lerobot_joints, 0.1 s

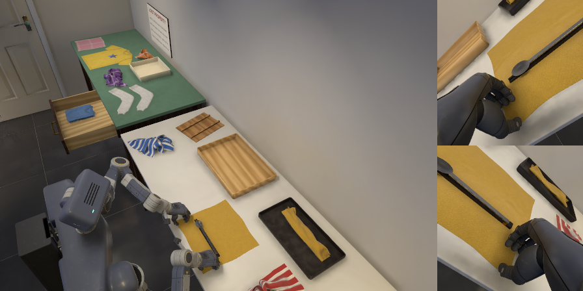R joints 57 44 -92 125 18 -90 50, 417 -131 815, 2 0 -100, 100 5 2, 31, tips 15 23 124, 21 69 125, 4 69 125, -12 69 122, -27 72 109. L joints 54 73 -105 125 31 -76 75, 419 139 815, 2 -1 -100, -100 6 -2, 30, tips 15 -24 124, 21 -69 126, 4 -69 126, -12 -69 122, -28 -72 110. Torso joints 486. Base. Camera 108 -763 2159, 38 65 -66, 86 -50 0
{"right_j1.pos": 56.7, "right_j2.pos": 43.6, "right_j3.pos": -91.7, "right_j4.pos": 124.9, "right_j5.pos": 17.6, "right_j6.pos": -90.0, "right_j7.pos": 50.2, "right_grip.pos": 32, "right_thumb_x.pos": 15.1, "right_thumb_y.pos": 23.3, "right_thumb_z.pos": 124.4, "right_index_x.pos": 21.1, "right_index_y.pos": 69.5, "right_index_z.pos": 125.1, "right_middle_x.pos": 4.0, "right_middle_y.pos": 69.4, "right_middle_z.pos": 125.3, "right_ring_x.pos": -12.1, "right_ring_y.pos": 69.3, "right_ring_z.pos": 122.0, "right_little_x.pos": -27.3, "right_little_y.pos": 71.6, "right_little_z.pos": 109.2, "left_j1.pos": 54.0, "left_j2.pos": 72.6, "left_j3.pos": -104.7, "left_j4.pos": 124.9, "left_j5.pos": 30.7, "left_j6.pos": -76.5, "left_j7.pos": 75.3, "left_grip.pos": 31, "left_thumb_x.pos": 15.2, "left_thumb_y.pos": -24.1, "left_thumb_z.pos": 124.5, "left_index_x.pos": 20.8, "left_index_y.pos": -69.1, "left_index_z.pos": 125.7, "left_middle_x.pos": 4.0, "left_middle_y.pos": -69.2, "left_middle_z.pos": 125.6, "left_ring_x.pos": -12.3, "left_ring_y.pos": -69.4, "left_ring_z.pos": 122.0, "left_little_x.pos": -27.7, "left_little_y.pos": -72.3, "left_little_z.pos": 109.6, "t1.pos": 485.6, "forward.pos": 0.0, "left.pos": 0.0, "turn_left.pos": 0.0}

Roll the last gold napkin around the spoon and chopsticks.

{"right_j1.pos": 56.8, "right_j2.pos": 43.5, "right_j3.pos": -91.9, "right_j4.pos": 124.4, "right_j5.pos": 17.4, "right_j6.pos": -89.5, "right_j7.pos": 50.1, "right_grip.pos": 23, "right_thumb_x.pos": 15.1, "right_thumb_y.pos": 27.9, "right_thumb_z.pos": 124.1, "right_index_x.pos": 21.1, "right_index_y.pos": 66.1, "right_index_z.pos": 125.1, "right_middle_x.pos": 4.0, "right_middle_y.pos": 65.2, "right_middle_z.pos": 125.3, "right_ring_x.pos": -12.1, "right_ring_y.pos": 63.3, "right_ring_z.pos": 122.1, "right_little_x.pos": -27.3, "right_little_y.pos": 66.6, "right_little_z.pos": 109.2, "left_j1.pos": 54.0, "left_j2.pos": 72.5, "left_j3.pos": -105.0, "left_j4.pos": 124.3, "left_j5.pos": 30.4, "left_j6.pos": -76.0, "left_j7.pos": 75.1, "left_grip.pos": 20, "left_thumb_x.pos": 15.2, "left_thumb_y.pos": -28.9, "left_thumb_z.pos": 124.4, "left_index_x.pos": 20.8, "left_index_y.pos": -63.1, "left_index_z.pos": 125.7, "left_middle_x.pos": 4.0, "left_middle_y.pos": -63.2, "left_middle_z.pos": 125.7, "left_ring_x.pos": -12.3, "left_ring_y.pos": -63.4, "left_ring_z.pos": 122.0, "left_little_x.pos": -27.7, "left_little_y.pos": -67.2, "left_little_z.pos": 109.6, "t1.pos": 485.1, "forward.pos": 0.1, "left.pos": 0.0, "turn_left.pos": 0.0}
